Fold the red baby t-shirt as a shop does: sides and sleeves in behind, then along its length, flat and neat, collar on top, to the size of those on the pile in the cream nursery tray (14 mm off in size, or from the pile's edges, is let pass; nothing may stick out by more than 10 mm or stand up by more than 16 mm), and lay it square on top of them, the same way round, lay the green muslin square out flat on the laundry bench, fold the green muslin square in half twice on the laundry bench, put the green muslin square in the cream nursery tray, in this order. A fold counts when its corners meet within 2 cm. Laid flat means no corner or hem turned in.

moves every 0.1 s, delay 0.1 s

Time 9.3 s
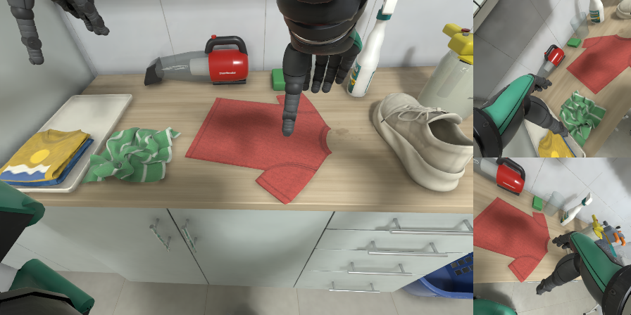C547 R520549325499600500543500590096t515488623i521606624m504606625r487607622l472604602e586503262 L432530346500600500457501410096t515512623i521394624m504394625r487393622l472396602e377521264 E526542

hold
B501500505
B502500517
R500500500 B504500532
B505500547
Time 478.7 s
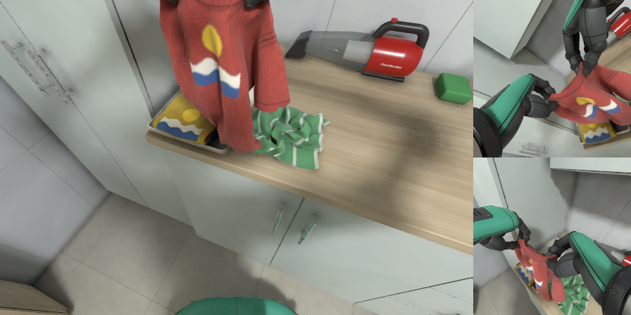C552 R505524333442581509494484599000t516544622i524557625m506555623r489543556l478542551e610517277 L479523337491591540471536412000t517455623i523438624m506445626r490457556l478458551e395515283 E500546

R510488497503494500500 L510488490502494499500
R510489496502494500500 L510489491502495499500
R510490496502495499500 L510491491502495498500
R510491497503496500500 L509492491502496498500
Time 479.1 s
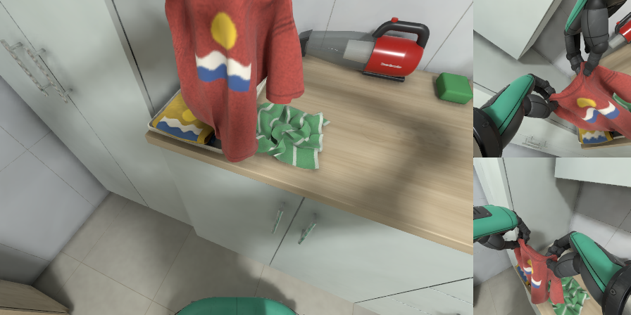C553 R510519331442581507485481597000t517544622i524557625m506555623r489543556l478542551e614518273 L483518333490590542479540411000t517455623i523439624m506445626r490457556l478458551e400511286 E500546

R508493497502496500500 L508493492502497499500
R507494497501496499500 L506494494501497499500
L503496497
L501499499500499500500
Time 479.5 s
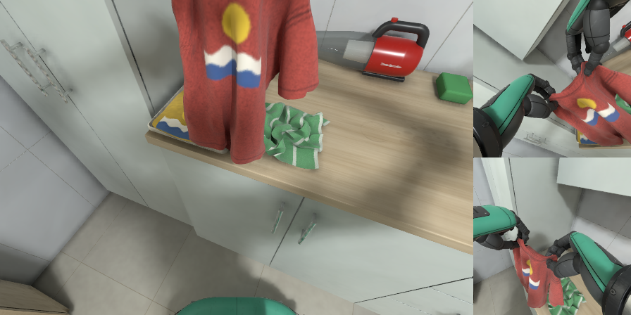C553 R513516330443582507479478595000t517544622i524557625m506555623r489543556l478542551e616519270 L486516330490589544484542411000t517455623i523439624m506445626r490457556l478458551e405507288 E500546

hold
hold
hold
hold
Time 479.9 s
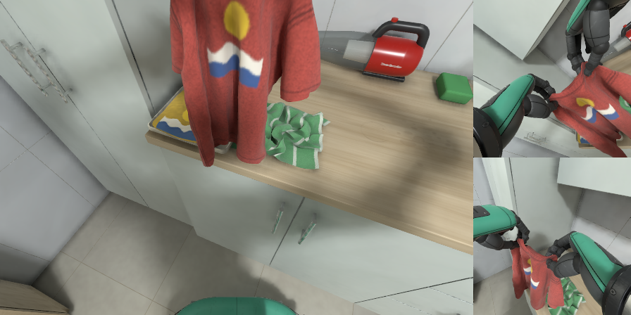C553 R513516330443582506479478595000t517544622i524557625m506555623r489543556l478542551e616519270 L487516330489589544485542411000t517455623i523439624m506445626r490457556l478458551e406507288 E500546

hold
hold
hold
B500499499
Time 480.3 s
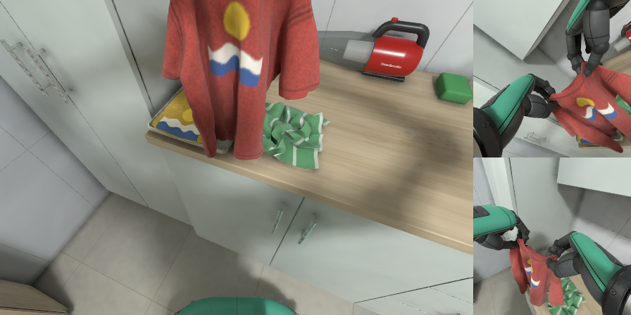C553 R513516330443582506479478595000t517544622i524557625m506555623r489543556l478542551e616519270 L486516330489589544485542411000t517455623i523439624m506445626r490457556l478458551e406507288 E500546

B497494494
B493487486
R504499498501500501500 B490479477
B486473470
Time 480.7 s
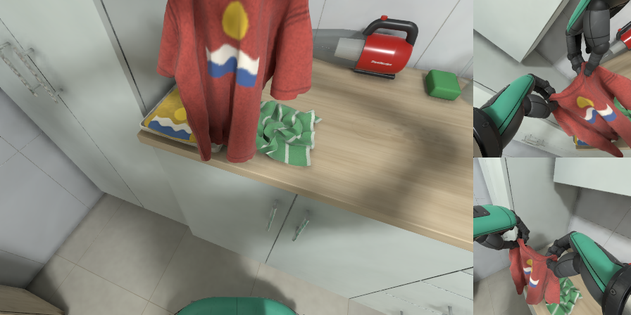C553 R513516330443582506479478595000t517544622i524557625m506555623r489543556l478542551e616519271 L486516330490589543485542410000t517455623i523439624m506445626r490457556l478458551e405507287 E500546

Rm500495498 B483467465
B481463460
B479460456
Ri498491497 B477458453
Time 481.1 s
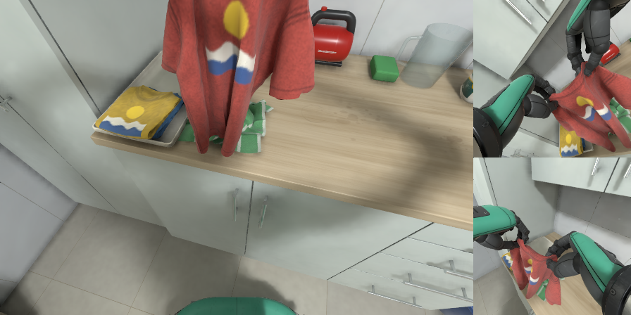C553 R513516330442581507480478595000t517544622i524557625m506554623r489543556l478542551e613519272 L486516330489589544485542410000t517455623i523439624m506445626r490457556l478458551e402507288 E500546

L501499498501500500500 B477457453
B478459455
B480461457
B482465461
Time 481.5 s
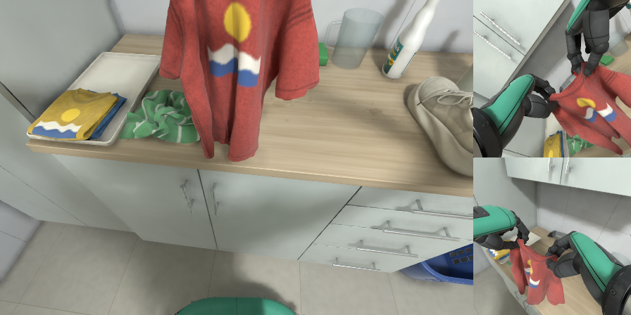C552 R513516330442581507480477595000t516544622i524557625m506554623r489543556l478542551e612519272 L487516330489589544484542411000t517455622i523438624m506445626r490457556l478458551e402507288 E500546

B484470467
B487475473
B491482481
B495490489
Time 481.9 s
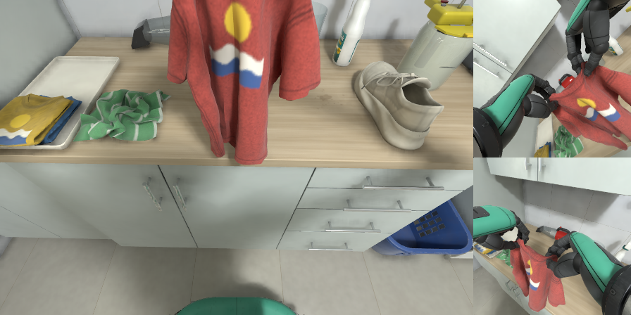C552 R513516330442581507480477595000t516544622i524557625m506554623r489543556l478542551e614519271 L487516330489589544485543411000t517455622i523438624m506445626r490457556l478458551e404507288 E500546

hold
hold
hold
hold
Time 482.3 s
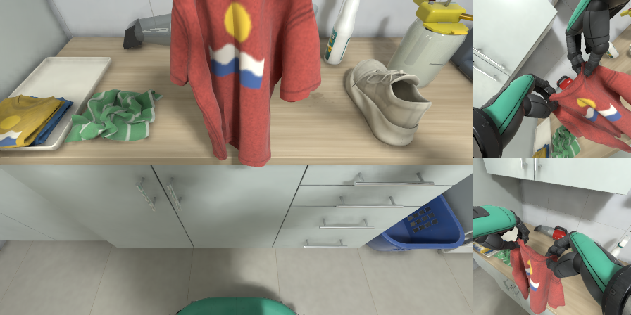C553 R513516330442581507479478595000t516544622i524557625m506555623r489543556l478542551e617519269 L487516330489589544485542411000t517455622i523438624m506445626r490457556l478458551e406507288 E500546

hold
hold
hold
hold
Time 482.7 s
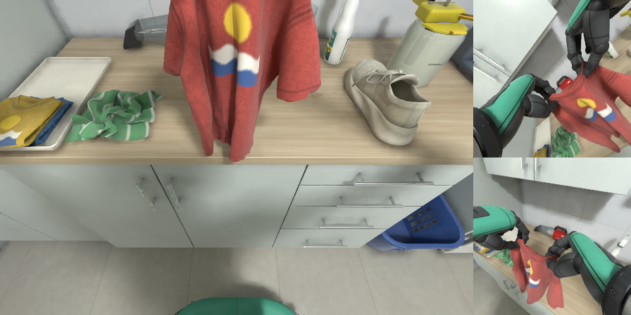C552 R513516330442581507480477595000t516544622i524557625m506555623r489543556l478542551e616519269 L487516330489589544485543411000t517455622i523438624m506445626r490457556l478458551e405507288 E500546

hold
hold
hold
hold
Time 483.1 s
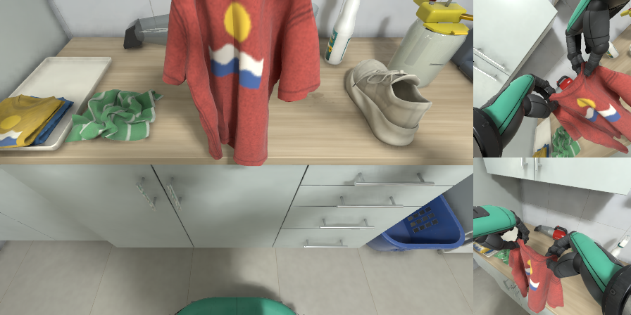C553 R513516330442581507480477595000t516544622i524557625m506554623r489543556l478542551e616519269 L487516330489589544485543411000t517455622i523438624m506445626r490457556l478458551e406507288 E500546

hold
hold
hold
hold
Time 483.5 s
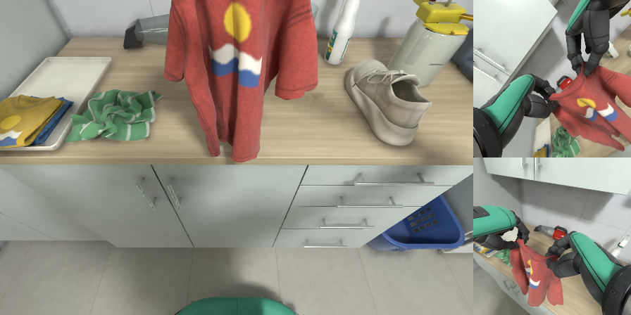C553 R513516330442581507480477595000t516544622i524557625m506555623r489543556l478542551e616519269 L487516330489589544485543411000t517455622i523438624m506445626r490457556l478458551e406507288 E500546

hold
hold
hold
hold
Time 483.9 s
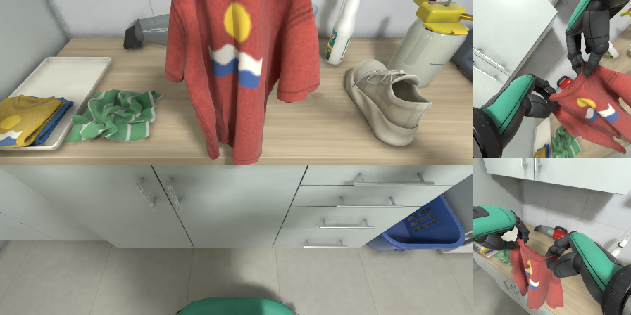C553 R513516330442581507480477595000t516544622i524557625m506554623r489543556l478542551e616519269 L487516330489589544485543411000t517455622i523438624m506445626r490457556l478458551e406507288 E500546

hold
hold
hold
hold
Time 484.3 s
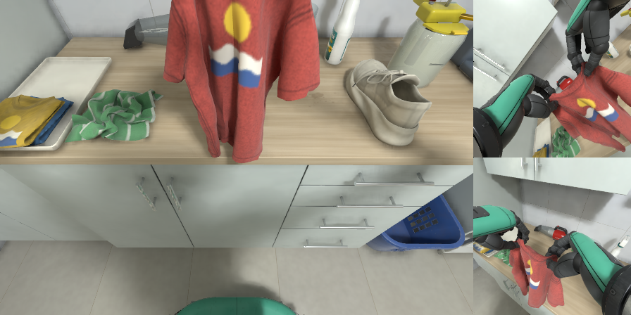C553 R513516330442581507480477595000t516544622i524557625m506554623r489543556l478542551e616519269 L487516330489589544485543411000t517455622i523438624m506445626r490457556l478458551e406507288 E500546

hold
hold
hold
hold
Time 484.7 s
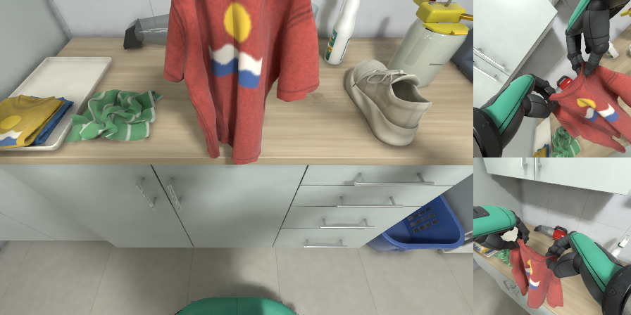C553 R513516330442581507480477595000t516544622i524557625m506555623r489543556l478542551e616519269 L487516330489589544485543411000t517455622i523438624m506445626r490457556l478458551e406507288 E500546

hold
hold
hold
hold
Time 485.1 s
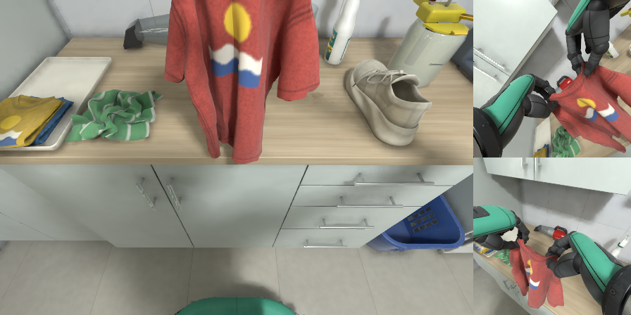C553 R513516330442581507480477595000t516544622i524557625m506555623r489543556l478542551e616519269 L487516330489589544485543411000t517455622i523438624m506445626r490457556l478458551e406507288 E500546

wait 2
R500500505500500499500 L500500505499501499500
R500501511 L499501511499501497500
R500502515500501498500 L499503515499501497500
R499503516501501498500 L499503517498502497500
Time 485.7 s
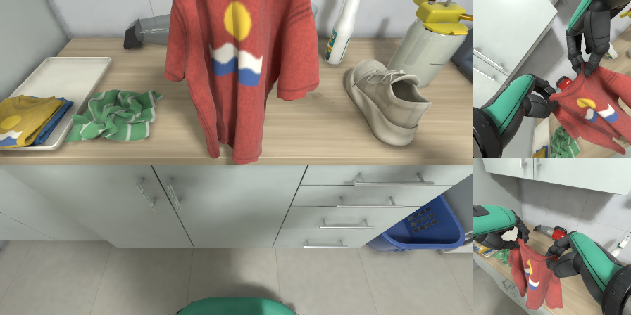C552 R513516333443582507479478595000t516544622i524557625m506554623r489543556l478542551e615519271 L487516332492590543485542411000t517455622i523438624m506445626r490457556l478458551e405508289 E500546

R500504516501501498500 L499504517498502496500
R500505517501500498500 L499505517498502495500
R500506518501500497500 L499506518498502495500
R500507519501501497500 L499508519498502495500
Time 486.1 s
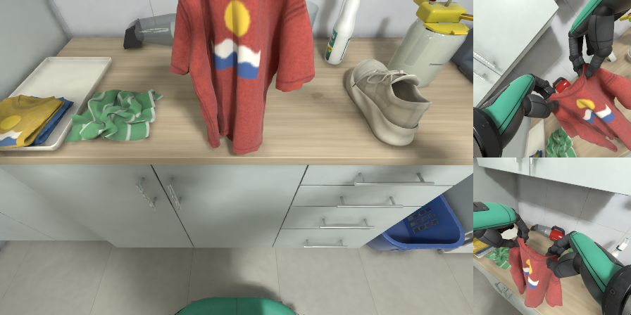C553 R513518340446584508479478595000t516544622i524557625m506555623r489543556l478542551e613519274 L486518340498591541485540410000t517455622i523438624m506445626r490457556l478458551e403512289 E500546

R500508519501501497500 L499509520498502495500
R500509520501501497500 L499510521497503495500
R500512520 L499512521496503494500e496509499
R500515520500501498500 L499514521496502494500
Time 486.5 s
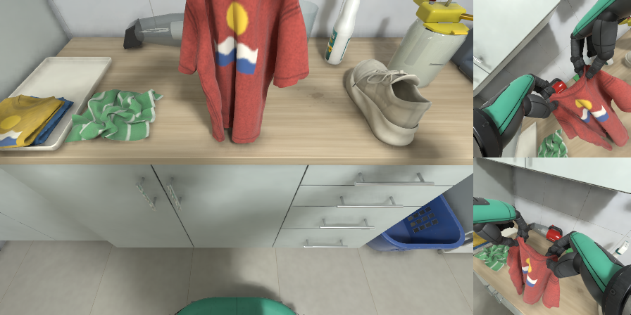C553 R513522349450586509479478595000t516544622i524557625m506555623r489543556l478542551e610520278 L486522348506593537484537409000t517455623i523438624m506445626r490457556l478458551e402517289 E500546

R500518520500501497500 L498517521495502494500
R500520520500501497500e495502506 L498520521494503493500
R500522521500501497500 L499522522494503493500
R500523521 L499523522495502493500
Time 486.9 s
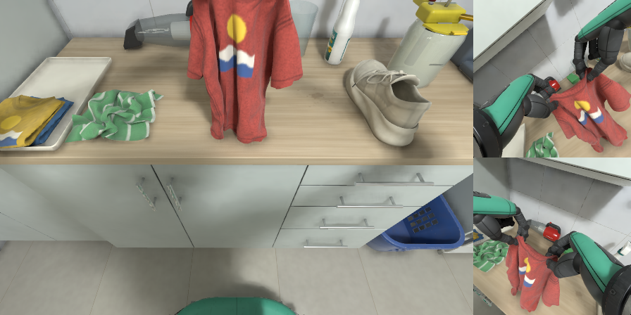C553 R513530358453588509479479596000t516544622i524557625m506555623r489543556l478542551e607521282 L486530357516595529484531406000t517455623i523438624m506445625r490457556l478458551e400523289 E500546

R500524521500501498500 L499524522495502493500
R501524522500502497500 L499524522495501494500
R500523522499502497500 L499523523495500495500
R500522523499503497500 L499523524496500496500
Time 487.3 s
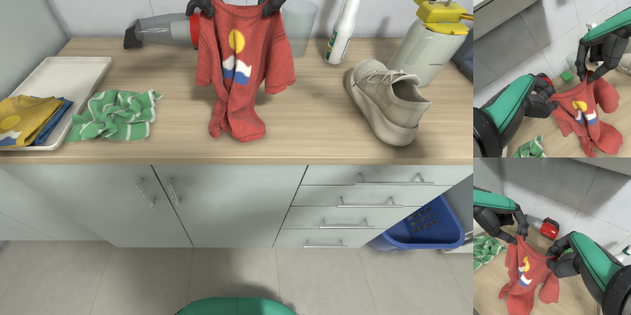C553 R513540367457590510480480596000t516544622i524557625m506554623r489543556l478542551e603524286 L486540367526595520484525404000t517455623i523438624m506445625r490457556l478458551e401529290 E500546

R500523523499503497500 L499523524496500496500e507507505
R499524523499503497500 L500523523496500496500
R499523522498503498500e486503510 L500523523496499496500
R500524521498503498500 L499524522496499496500
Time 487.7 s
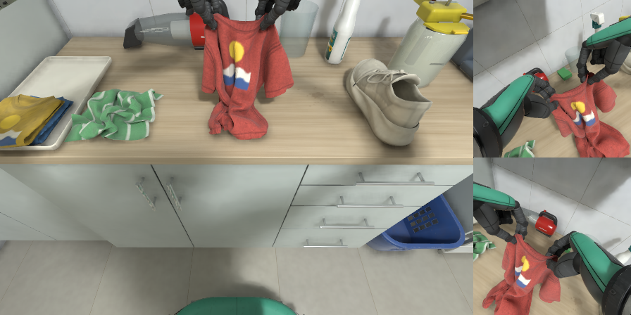C553 R513551378461592509483483597000t516543622i524557625m506555623r489543556l478542551e597527291 L486551377531594513485519403000t517455623i523438624m506445625r490457556l478458551e405533293 E500546

R500523520499502498500 L499523521496500497500
R500525519498502498500 L500524520496500498500
R500525519497501499500 L500525519497499499500
R500526518497500499500 L500526518498499500500
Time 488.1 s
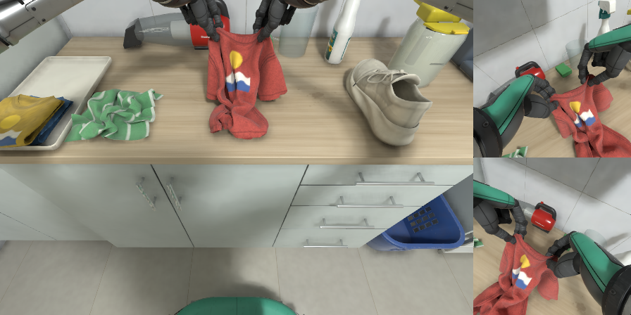C553 R513561387464593507486487598000t516543622i524557625m506555623r489543556l478542551e590529295 L486561387535593507486512402000t517455623i523438624m506445625r490457556l478458551e411537296 E500546

R500525517498500499500 L500525517498500501500
R501525516498501499500 L500525516497500501500
R501524515498501500500 L500523515497500500500
R500523514498500500500 L500522514498499500500
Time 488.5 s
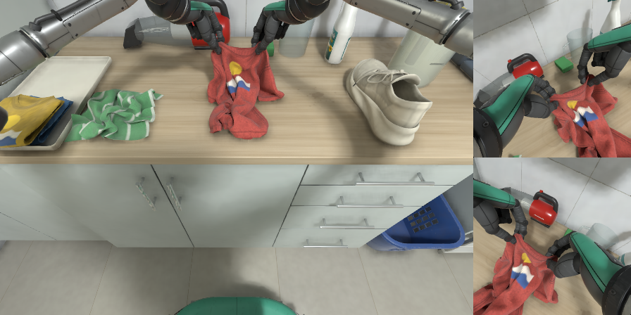C553 R513573394465594502486492599000t516543622i524557625m506555623r489543556l478542551e582534299 L486573394535594502486508401000t517455623i523438624m506445625r490457556l478458551e418541299 E500546

R500522513497500499500 L500521513498499501500
R500519511 L500520511498500501500
R500517510499500500500 L500517510498500500500
R500516509499500500500 L500516509
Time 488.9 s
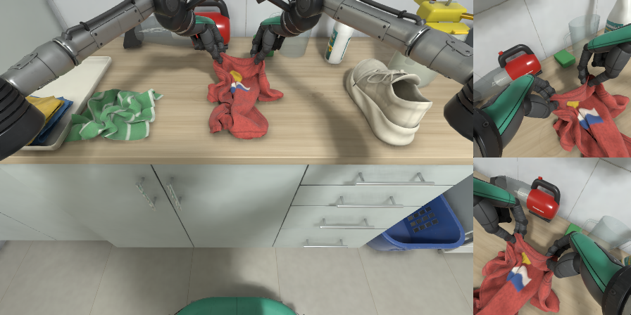C553 R513583400466594499486496599000t516543622i524557625m506555623r489543556l478542551e574539301 L486583400534594499486504401000t517455623i523439624m506445625r490457556l478458551e427544301 E500546

R500515507499501499500 L500514508499500500500
R500512506499501499500 L500513507
R500511506499500500500 L500511506
R500511505499500500500 L500510505499499501500
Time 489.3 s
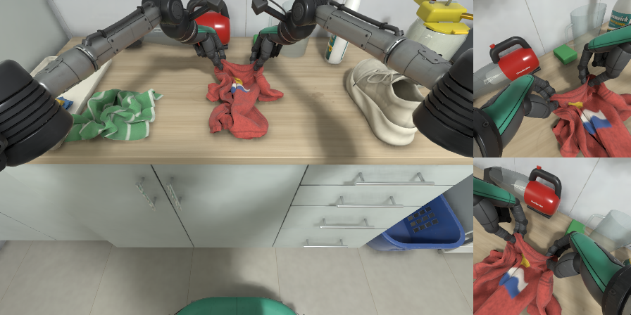C553 R513589403466594497486498599000t516543622i524557625m506555623r489543556l478542551e566541303 L486589403535594496486501401000t517455623i523439624m506445625r490457556l478458551e434545302 E500546

R500509504 L500509504
R500507503 L500507503
R500504502 L500504502500500500500
hold
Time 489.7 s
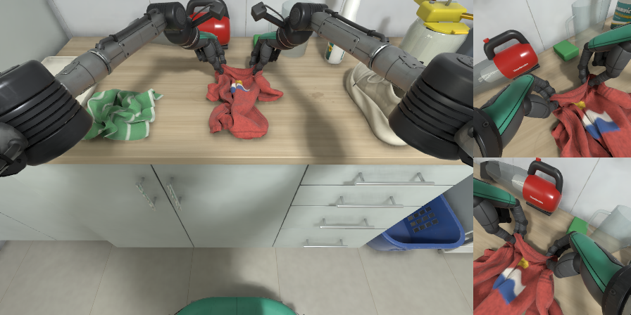C553 R513594405466594496486500599000t516543622i524557625m506555623r489543556l478542551e560543303 L486594405534594496487500401000t517455623i523439624m506445625r490457556l478458551e440545303 E500546

R501500500
hold
hold
R500500500499500500500
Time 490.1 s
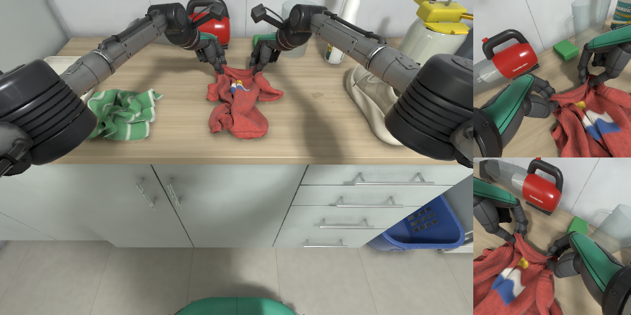C553 R513594406466594496486499599000t516543622i524557625m506555623r489543556l478542551e560543303 L486594406534594496486500401000t517455623i523439624m506445625r490457556l478458551e441545303 E500546

hold
hold
R500499499 L500499499
hold
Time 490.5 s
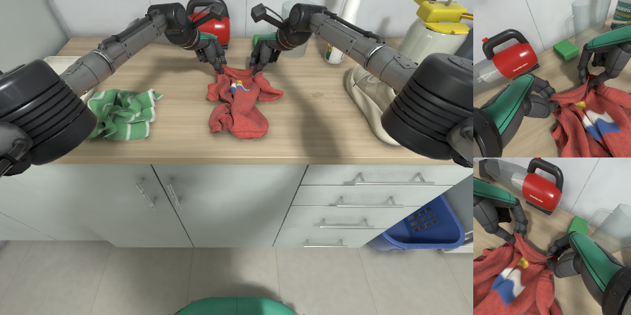C553 R513594406466594495486500599000t516543622i524557625m506555623r489543556l478542551e559543303 L486594405534594496487500401000t517455623i523439624m506445625r490457556l478458551e441545303 E500546

hold
L500500500
Rt501512496 Lt500488495i499504499
Rt501511496 Lt499489496i500503499m500509496
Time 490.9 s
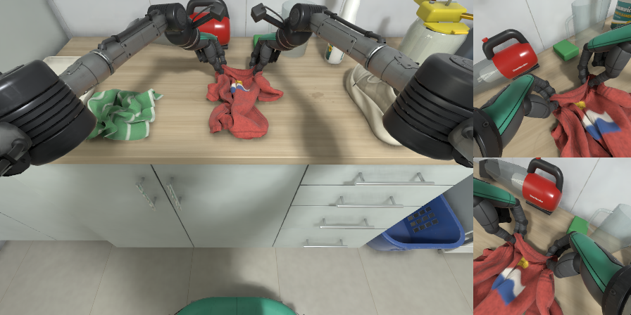C553 R513594405466594495486500599000t516543622i524557625m506555623r489543556l478542551e559543303 L486594405534594496487500401000t517455623i523439624m506445625r490457556l478458551e441545303 E500546

R500499500t500510496i498492497m500496498r500499501l501499501 Lt499491496m500507496l501501501
Rt500502499i499496498m500499499r501498503 Lt498499499i500503500m500503498r500500503l501502503
R500499500t499491502i500503500m500506501r500499505l501496505 L500498500t498510501i500500501m500495499r500502508l501502506
R501498500t499488502i500505500m501507501r500498506l500498504 Lt497513502i500499501m500493500r500501506l501502507
R501497500t499486502i500506500m501508502r500499504l500499504 L499497499t497514501m501491500l500501505
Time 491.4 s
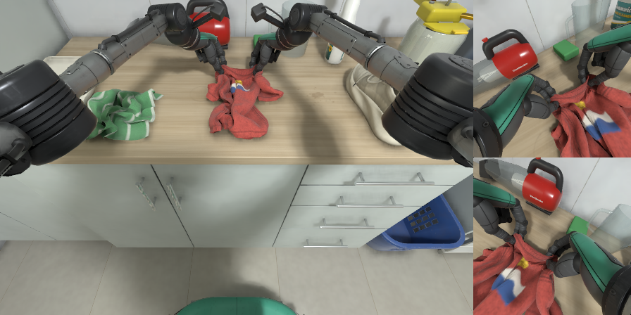C553 R513594406466594495486500599000t516542622i524558625m506556624r490542558l478541553e559543303 L486594405534594496487500401000t517457623i523439625m506445625r490458559l479460554e441545303 E500546

R501497500t499490501i500507500m500507501r500500502l501500502 L499497499t499511501i500496501m501492501r500500502l500501503
R501495499501500500500i500504500r500500502l501500502 L499496499t500505500
R501493498502500500500t500495500i500505500m500505500r500500502 L499493499501500500500t500505500i500494500m500495500r500500502
R504487496503500500500t500496500i500504500m500504500r500500502l500500502e522493498 L496487496503500500500r500500502e479497498
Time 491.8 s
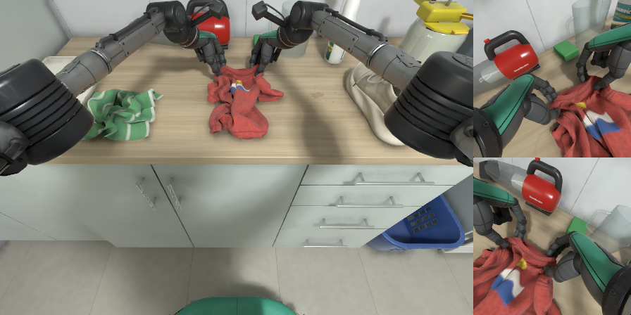C553 R514593406466594495486500599021t515529624i524565625m506565625r490541563l479539557e560542303 L486593405534594496487500401022t515472624i524435626m507435625r490459564l479461559e440545303 E500546

R507479492504500501500t500495500i500505500m500505500r500500502 L493479492504500499500t500506500i500494500m500495500r500501501e467496496
R509473488504500501500t500496500l500500502 L490474488504500499500t500503500i500497500m500497500r500501501
R511473486504500501500t500495500i500505500m500505500r500499501 L489474486504500499500t500505500i500495500m500495500
R512474486504499501500t500495500i500504500m500504500 L488474485504500499500t500504500
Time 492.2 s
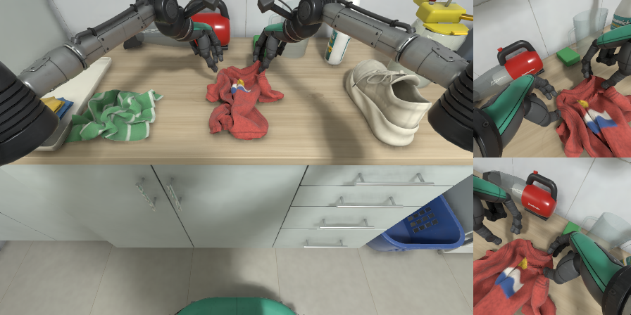C553 R516585403466594501486494599032t515524624i524570625m506571625r490541565l478539559e573539302 L483585403534594501487506401032t515476624i524429626m507430625r490460566l479461559e427544301 E500546

R513478484503499501500 L487477484503501499500t500504500i500497500m500496500
R514480482i500502500m500502500 L485480483502501499500t500503500i500498500
R516482480501500500500 L484482480502500499500
R517483479502500500500t500498500i500502500m500502500e529491484 L483483478t500502500i500498500m500499500
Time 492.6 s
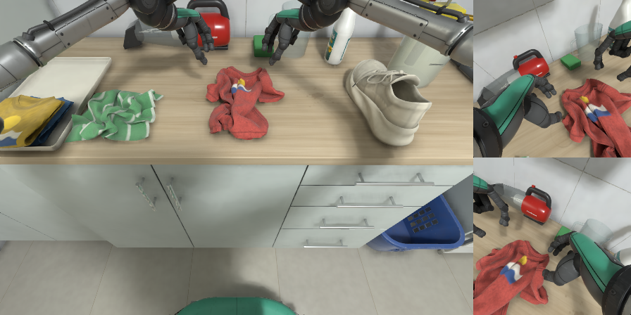C553 R522575396465593505486489598040t515519624i524574625m506575625r490540566l478539560e587536297 L477575396535593506487511402040t515481624i524426625m507425625r490460566l479461559e413542296 E500546

R517483477502500501500m500501500e529491482 L483484477501500500500
R518485476m500501500 L482485476501501500500t500502500m500498500
R518487476501499500500 L482487476501501500500i500499500
R517489477502499500500t500499500i500501500m500501500 L483489477501500499500i500499500e475494480
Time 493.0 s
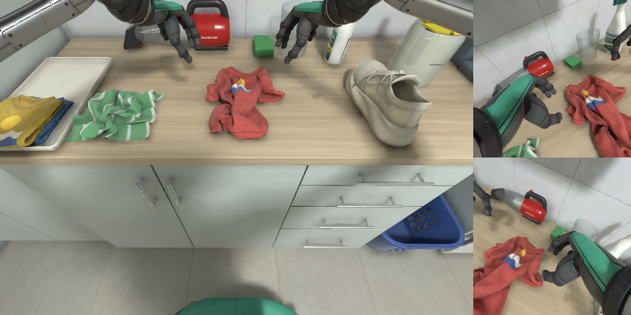C552 R530568387464593509487486598043t515517624i524576625m506576625r490540566l478539560e600533289 L470568386535593509487514402043t515482624i524424625m507424625r490460566l479461559e401541289 E500546

R516490477 L483491477501500499500i500499500
R516491479501500501500i500501500m500501500 L484492479501501500500t500501500i500499500m500499500
R514493481m500501500 L486493481501501500500
R510496486 L490496486
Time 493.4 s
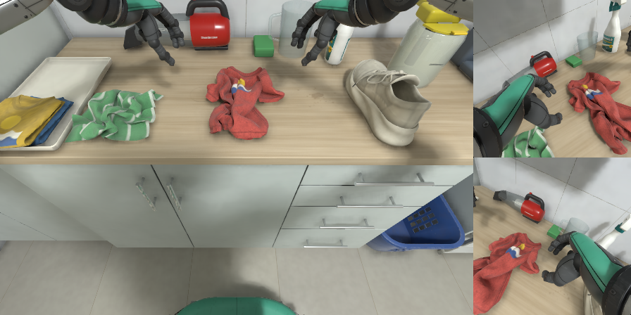C552 R537563377464593511486483598045t514517624i524577625m506577625r490540566l478539560e610532280 L462564376536593511487517402045t515483624i524423625m507423625r490460566l479461559e391539281 E500546

R505498493 L495498494
hold
hold
hold
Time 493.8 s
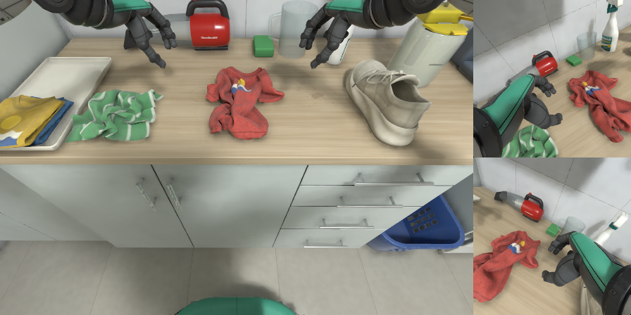C552 R540562373464592511486483598046t514517624i524577625m506578625r490540566l478539560e613532276 L460562373536592512487517402046t514484624i524423625m507422625r490460566l479461559e388539277 E500546

hold
hold
R501499500
R501499500
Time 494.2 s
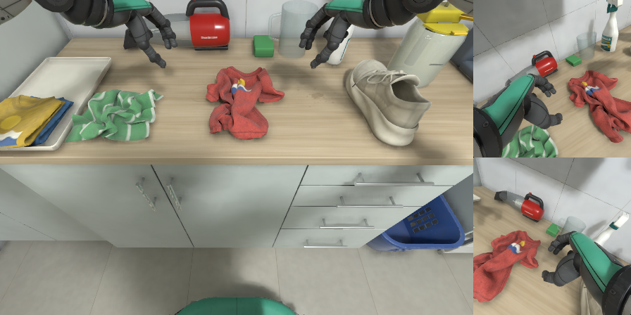C552 R540562373464593511486483598046t514517624i524577625m506578625r490540566l478539560e613532276 L460562373536592511487517402046t514484624i524423625m507422625r490460566l479461559e388539277 E500546

hold
hold
R498501495501500500500 L495500496501499501500t501499500m500501500
R496502490502499500500 L490500492501497502500t501498500i500502500m500502500
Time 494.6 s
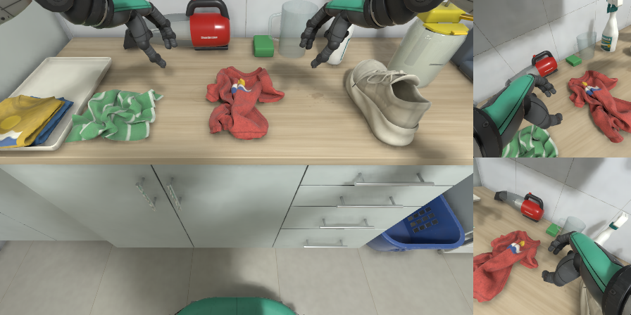C553 R540562373464593511486483598046t514517624i524577625m506578625r490540566l478539560e613532276 L459562373536593512487517402046t514484624i524423625m507422625r490460566l479461559e388539277 E500546

R495502487503499500500 L487499489501496502500t501495500i500503500m499503500
R494502486503499501500m500499500 L485499488501496502500t500498500i500502500
R493504485504499501500 L483499487501496503500t500496500i500502500m500502500
R493505484504499500500t501500500 L482499487501496503500t500491499i500505499m500505499r500500497l500499498
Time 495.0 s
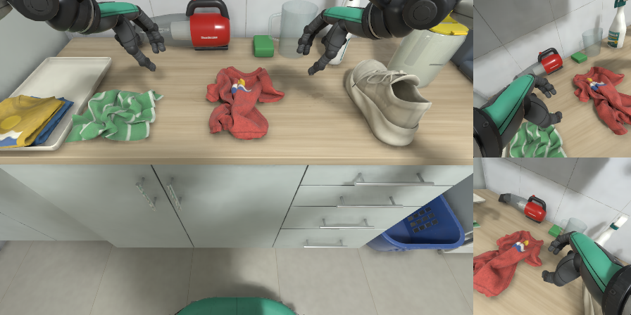C552 R537564368463592515485478596045t514517624i524577625m506577625r490540566l478539560e615533273 L453562368532593515492519402041t515481624i524425625m506425625r490460566l479461559e384538272 E500546

R493506482504499501500i500499500 L480500486501495503500t500499500i500501500m500501500r499500500l500499500
R492506482504499501500i500501500 L479500485501495503500t500494499i500504499m500504499r500500499l500500499
R492506482504499501500t500505499i500498500m500498499l501500499e506500490 L477500484501495503500t500502501i500501501m500501501r500500502l500500501
R491507482504499501500t500501500i500499500m500499500l501500500 L476500483501495504500t500497500i500501500m500502500r500500501
